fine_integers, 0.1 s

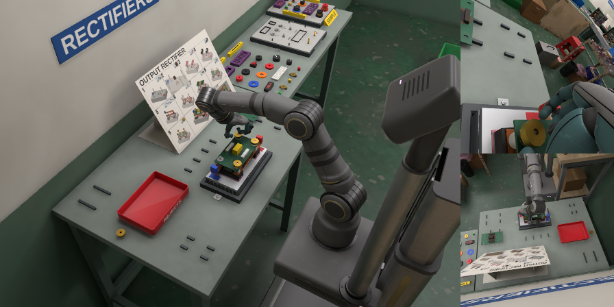R 463 -117 103, 1 1 -100, -69 -72 -1, 24, tips 13 14 91, 14 65 92, 6 37 59. Base. Camera -10 775 1032, 35 -61 -71, -87 -49 0
46290,-11733,10323,-29020,11729,-155,2365,1258,1437,9081,1371,6450,9164,562,3673,5949,0,0,0

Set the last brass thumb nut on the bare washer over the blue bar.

45300,-11347,13083,-29765,9675,-142,2348,1317,1467,9082,1434,6483,9207,562,3692,6176,5,2,0
